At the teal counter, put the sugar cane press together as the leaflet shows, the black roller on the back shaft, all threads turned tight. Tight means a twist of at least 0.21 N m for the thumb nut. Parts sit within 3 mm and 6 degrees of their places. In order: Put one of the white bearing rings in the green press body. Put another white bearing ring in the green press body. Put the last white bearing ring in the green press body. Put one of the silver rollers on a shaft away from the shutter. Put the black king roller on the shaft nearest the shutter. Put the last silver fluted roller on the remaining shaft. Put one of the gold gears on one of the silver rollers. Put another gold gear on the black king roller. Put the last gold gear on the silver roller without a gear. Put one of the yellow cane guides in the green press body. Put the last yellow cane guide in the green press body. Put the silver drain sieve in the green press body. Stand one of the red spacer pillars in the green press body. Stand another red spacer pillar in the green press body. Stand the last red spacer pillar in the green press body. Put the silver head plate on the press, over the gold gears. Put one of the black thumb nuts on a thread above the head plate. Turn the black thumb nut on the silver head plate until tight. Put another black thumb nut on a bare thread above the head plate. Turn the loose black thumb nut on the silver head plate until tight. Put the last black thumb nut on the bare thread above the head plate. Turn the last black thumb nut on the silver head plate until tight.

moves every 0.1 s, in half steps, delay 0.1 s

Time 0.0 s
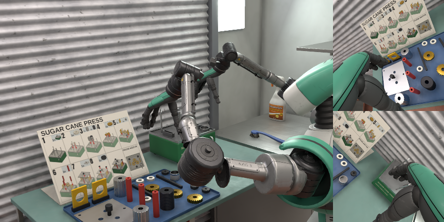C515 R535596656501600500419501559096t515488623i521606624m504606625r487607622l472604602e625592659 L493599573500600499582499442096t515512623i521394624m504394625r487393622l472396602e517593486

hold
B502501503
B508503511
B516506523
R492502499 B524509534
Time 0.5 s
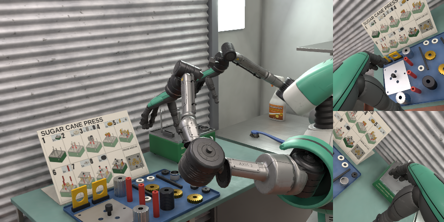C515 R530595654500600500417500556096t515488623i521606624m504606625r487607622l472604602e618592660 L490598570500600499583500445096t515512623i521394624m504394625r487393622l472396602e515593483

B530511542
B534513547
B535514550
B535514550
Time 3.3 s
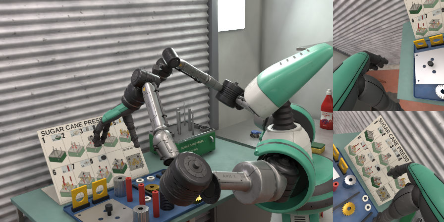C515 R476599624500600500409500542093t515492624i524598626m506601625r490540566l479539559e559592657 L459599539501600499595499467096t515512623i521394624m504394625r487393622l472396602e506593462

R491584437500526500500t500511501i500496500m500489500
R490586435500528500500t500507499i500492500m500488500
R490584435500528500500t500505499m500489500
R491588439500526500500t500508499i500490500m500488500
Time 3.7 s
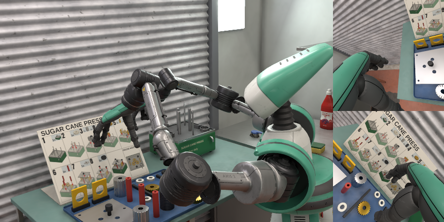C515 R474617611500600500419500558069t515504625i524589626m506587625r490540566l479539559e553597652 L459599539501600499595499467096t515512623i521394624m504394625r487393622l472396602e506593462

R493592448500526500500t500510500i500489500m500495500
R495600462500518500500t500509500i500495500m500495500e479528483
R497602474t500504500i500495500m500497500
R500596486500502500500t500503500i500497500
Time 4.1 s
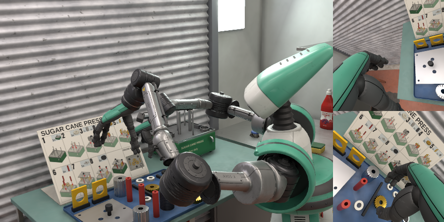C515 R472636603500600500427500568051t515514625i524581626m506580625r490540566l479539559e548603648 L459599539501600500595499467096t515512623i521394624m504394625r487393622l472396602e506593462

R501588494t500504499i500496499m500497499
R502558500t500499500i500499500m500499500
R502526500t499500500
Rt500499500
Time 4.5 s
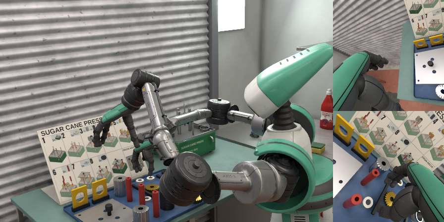C515 R473649602500600500427500568048t515515624i524578625m506578625r490540566l479539559e548608649 L459599539501600499595499467096t515512623i521394624m504394625r487393622l472396602e506593462

R500498500
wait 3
R500498500
hold
hold
R502520500
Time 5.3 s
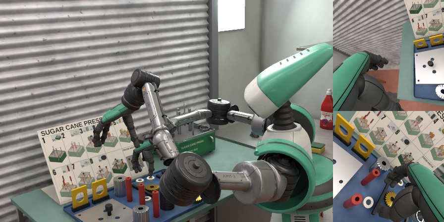C515 R473649602500600500427500568047t515516624i524578626m506578625r490540566l479539559e547608649 L459599539501600500595499467096t515512623i521394624m504394625r487393622l472396602e506593462

R502544502
R503572504498500500500
R503586504
R504588501
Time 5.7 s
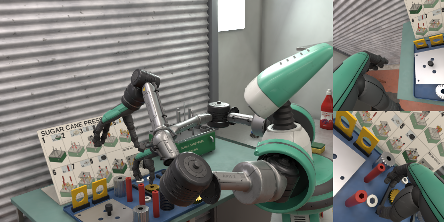C515 R473662603500600500427500568047t515516624i524578626m506578625r490540566l479539559e548613650 L459599539501600500595499467096t515512623i521394624m504394625r487393622l472396602e506593462

R504582501
R504564501500502500500
R502546502
R500526500
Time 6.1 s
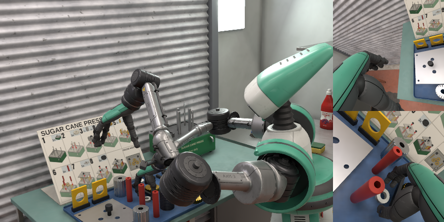C515 R474675603500600500428500569047t515516624i524578626m506578625r490540566l479539559e548619650 L459599539501600500595499467096t515512623i521394624m504394625r487393622l472396602e506593462

R500516500
hold
Rm501501500
hold
hold
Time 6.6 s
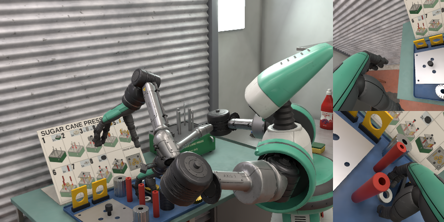C515 R473677603499600500428500569047t515516624i524578625m506577625r490540566l479539559e548620650 L459599539500600500595499467096t515512623i521394624m504394625r487393622l472396602e506593462

R502498500
R502492500m500501501
R500492500
R500496500t500502500i500497500m500498500
R500502500t500505501i500495500m500494500
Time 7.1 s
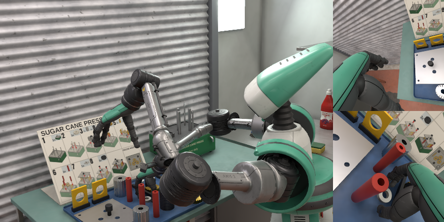C515 R474676603500600500428500569048t515516624i524578626m507578626r490540566l479539559e549619650 L459599539501600499595499467096t515512623i521394624m504394625r487393622l472396602e506593462

R500504500i500495500
R500504500t500504500i500494500m500495500
Rt500505500i500494500m500494500
Rt500505500i500494500
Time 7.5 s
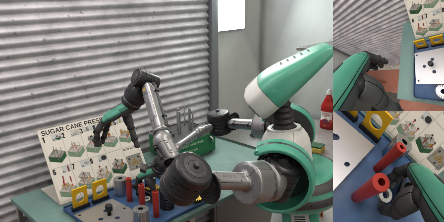C515 R474676603500600500427500569038t515520625i524573626m507573626r490540566l479539559e548619650 L459599539501600500595499467096t515512623i521394624m504394625r487393622l472396602e506593462

Rt500505500i500494500m500494500
Rt500505500i500494500m500494500
Rt500501500i500499500m500494500
Rm500497499
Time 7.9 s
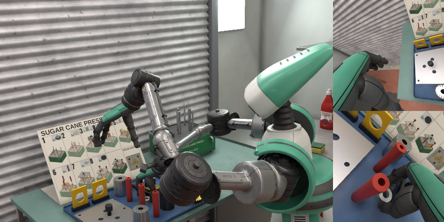C515 R474676603500600500427500569028t515524625i524567626m507568626r490540566l479539559e548619650 L459599539501600500595499467096t515512623i521394624m504394625r487393622l472396602e506593462

Rt500507498i499496498
Rt501512497i499493498m499496498r500500498l500500498
Rt501515496i499492498m499495498r500500497
Rt501513497i499493499l501500497
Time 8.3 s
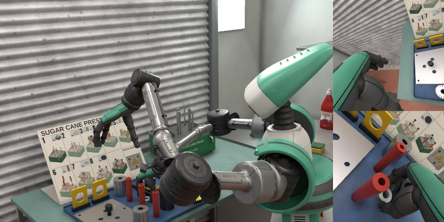C515 R474676603500600500427500569027t515525625i524566625m506566625r490540565l479539558e548619650 L459599539501600500595499467096t515512623i521394624m504394625r487393622l472396602e506593462

R500490502t501510498i499494499m500496499r500500497
R501468504r500500497l501501497
R506450523
R517440552500502500500r500500497l500500498
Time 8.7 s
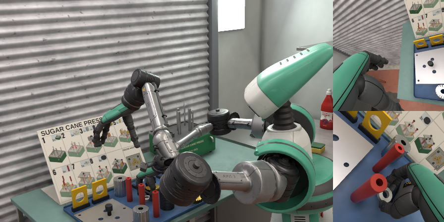C515 R474673604500600500427500569026t515525624i524566626m506566625r490540561l479540555e549617651 L459599539501600499595499467096t515512623i521394624m504394625r487393622l472396602e506593462

R527442581500506500500l500500498
R531444594500506500500
R530446598500506500500r500501498l500501498
R530448598500506498500
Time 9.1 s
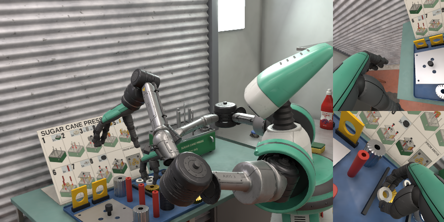C515 R479661620500600500430500571026t515525624i524566626m506566626r490540559l479540553e561612662 L459599539501600500595499467096t515512623i521394624m504394625r487393622l472396602e506593462

R530448598500508498500
R532450598500508500500r500501499l500501499
R532448598500506500500
R532448600502506500500
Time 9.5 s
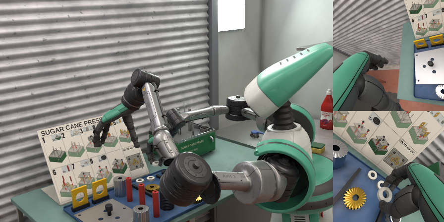C515 R485651640500600499433500575026t515525624i524566626m506566626r490541557l478541552e575609669 L459599539501600500595499467096t515512623i521394624m504394625r487393622l472396602e506593462

R532446600502506500500r499502499
R530448598500506500500
R530448598500506498500
R530448598502508500500t501511498i499493498
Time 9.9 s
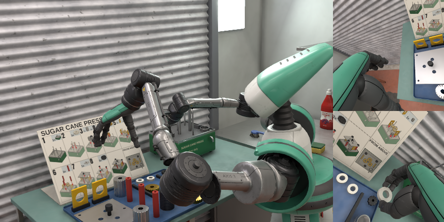C515 R491640660500600499436501577026t515525624i524566626m506566626r490543556l478542551e586607673 L459599539501600500595499467096t515512623i521394624m504394625r487393622l472396602e506593462

R532448598502508500500t501510498
R532448598500506500500
R532448598500506500500
R532448598500506500500t501512497
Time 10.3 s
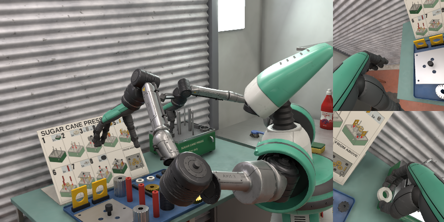C515 R497630680500600499440501580026t515525625i524566626m506566625r490543556l478542551e594606674 L459599539501600500595499467096t515512623i521394624m504394625r487393622l472396602e506593462

R532448598502508500500t501513497i499492498m500495498
R530448598502508500500
R530448598502508500500
R532448598502506500500
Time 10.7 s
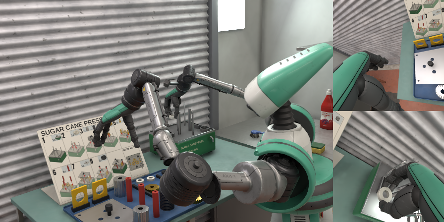C515 R504620700500600499444501583026t515525624i524566626m506566625r490543556l478542551e596604674 L459599539501600500595499467096t515512623i521394624m504394625r487393622l472396602e506593462

R530458590502506500500
R526476579
R516492554500504502500
R509498527
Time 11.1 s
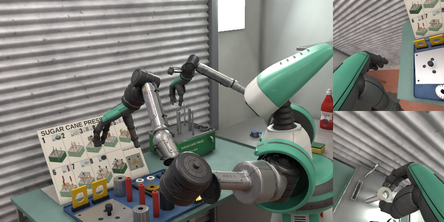C515 R509613717501600499447501585026t515525624i524566626m506566625r490543556l478542551e595602674 L459599539500600500595499467096t515512623i521394624m504394625r487393622l472396602e506593462

R501498506
R500498498502500500500t501509498i499494498m500497499
hold
hold
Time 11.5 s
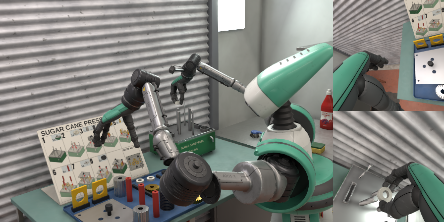C515 R510613719500600499448501585026t515525624i524566626m506566625r490543556l478542551e595602674 L459599539501600500595499467096t515512623i521394624m504394625r487393622l472396602e506593462

Rt501510498i499494499
R502508500
R502520498
R501532496498500500500
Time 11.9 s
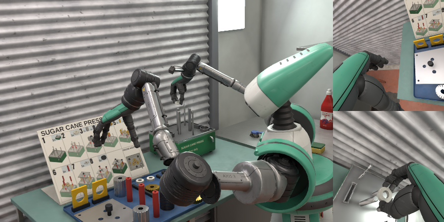C515 R510614719500600500448500585026t515525624i524566626m506566625r490543556l478542551e595603674 L459599539501600500595499467096t515512623i521394624m504394625r487393622l472396602e506593462

R499534496
R500530498498500502500
R500520498
R502516500
